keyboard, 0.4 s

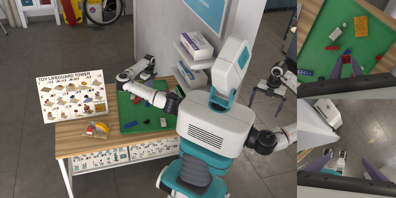R 635 943 1068, 0 100 0, 84 0 -54, 128. L 20 1153 1490, 0 100 1, 65 -1 76, 30. Base. Camera 1246, 1 64 77, 100 -2 0

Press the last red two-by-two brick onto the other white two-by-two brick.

L> a83 r9 s61 q8 x10
